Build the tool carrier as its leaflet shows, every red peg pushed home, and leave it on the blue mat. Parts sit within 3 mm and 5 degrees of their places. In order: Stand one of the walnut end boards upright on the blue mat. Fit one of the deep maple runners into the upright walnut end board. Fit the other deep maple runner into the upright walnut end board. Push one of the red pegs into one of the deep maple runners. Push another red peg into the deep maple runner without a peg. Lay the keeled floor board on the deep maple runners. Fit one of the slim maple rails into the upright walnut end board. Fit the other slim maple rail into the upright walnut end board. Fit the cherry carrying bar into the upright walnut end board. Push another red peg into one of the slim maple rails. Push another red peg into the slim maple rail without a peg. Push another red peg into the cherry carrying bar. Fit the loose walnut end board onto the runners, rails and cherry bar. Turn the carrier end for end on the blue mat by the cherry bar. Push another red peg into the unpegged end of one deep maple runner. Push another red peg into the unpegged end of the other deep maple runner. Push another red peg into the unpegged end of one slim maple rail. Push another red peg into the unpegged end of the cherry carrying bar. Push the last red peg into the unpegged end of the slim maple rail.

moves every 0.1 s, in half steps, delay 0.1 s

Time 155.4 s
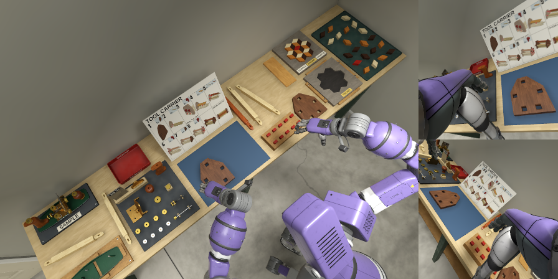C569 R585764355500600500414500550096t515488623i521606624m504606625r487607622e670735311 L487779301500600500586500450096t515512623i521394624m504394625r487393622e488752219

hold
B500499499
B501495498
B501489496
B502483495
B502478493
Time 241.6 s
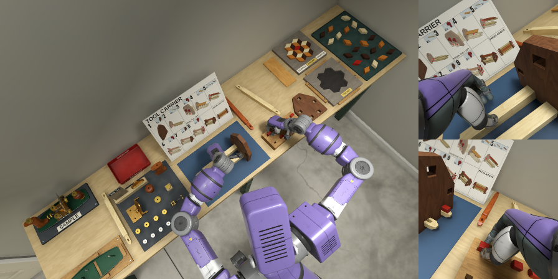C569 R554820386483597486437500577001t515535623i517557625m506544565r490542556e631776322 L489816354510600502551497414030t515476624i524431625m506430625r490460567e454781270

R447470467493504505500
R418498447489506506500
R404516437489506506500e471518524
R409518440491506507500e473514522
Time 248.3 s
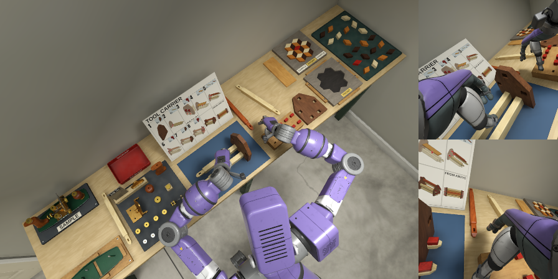C569 R544813383481598495486503599091t515494625i523598627m506601625r490541566e623779328 L499793339513599510513509401030t515476624i524431625m506430625r490460567e443774261

R542482543501546492500 L520454469506524499500
R533486534501536494500e482496513 L510476484502514500500
R523490523501526496500
R512494512501514496500
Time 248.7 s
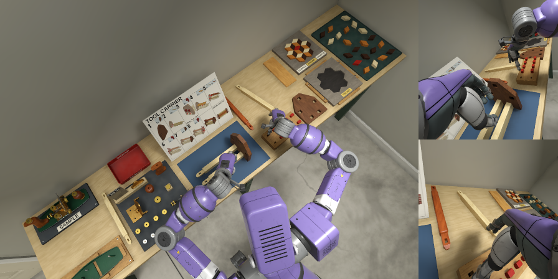C569 R554809393486599502523502597091t515494625i524598627m506601625r490541566e619780331 L504781331516598513491515401030t515476624i524431625m506430625r490460567e441771259

hold
L500500500
R500500500500500500500
hold
hold
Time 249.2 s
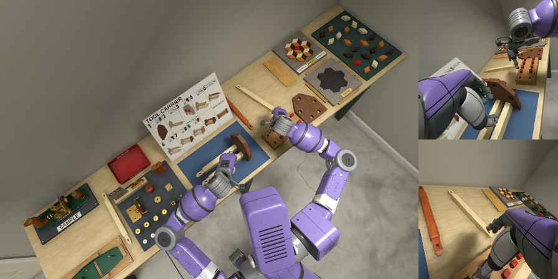C569 R556808395487599503530501596091t515494625i524598627m506601625r490541566e618779332 L505781331516598513491514401030t515476624i524431625m506430625r490460567e441771259

hold
B501497502
B502492504
B502488505
B503484507
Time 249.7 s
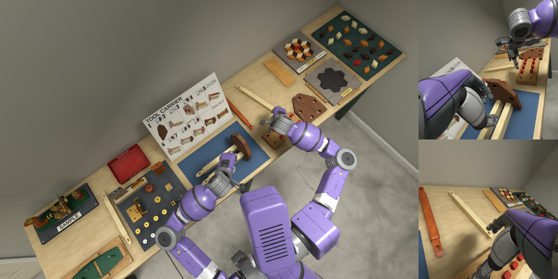C569 R555808396488599503529500596091t515494625i524598627m506601625r490541566e618779334 L505781332516598513491514401030t515476624i524431625m506430625r490460567e442771259

B503481509
B504477511
B505474512
B506470513
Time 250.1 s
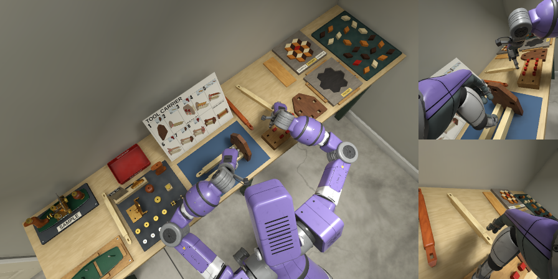C569 R557808402487599503526501596091t515494625i524598627m506601625r490541566e620779341 L508781337515598513494514401030t515476624i524431625m506430625r490460567e446771262

B506467514
B507465515
B507464517
B507462518
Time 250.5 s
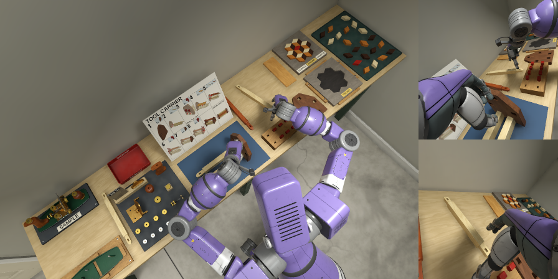C569 R558808413487599502522501597091t515493625i524599627m506601625r490541566e624779354 L512781346515598514498514401030t515476624i524431625m506430625r490460567e453771268

B507461518
B508461518
B508460518
Ri500503499 B508459518
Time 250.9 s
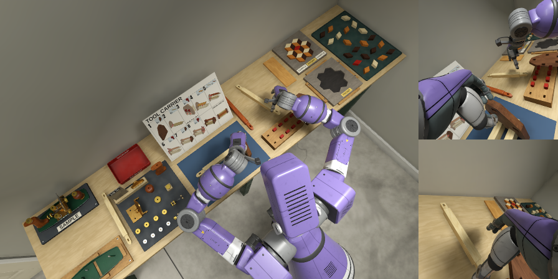C569 R559808426487599502517501599091t515493625i524599627m506601625r490541566e628779369 L516781356514598515503514401030t515476624i524431625m506430625r490460567e462771275

B508460518
B508461518
B508462518
B507464517
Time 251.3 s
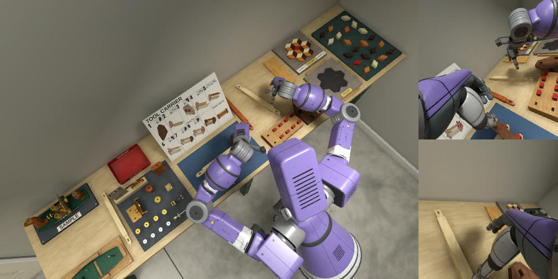C569 R559808439487599501512501599091t515493625i524599627m506601625r490541566e631779386 L520781367513598515508514401030t515476624i524431625m506430625r490460567e470771283

B506467515
B506469514
B505472513
B505474512
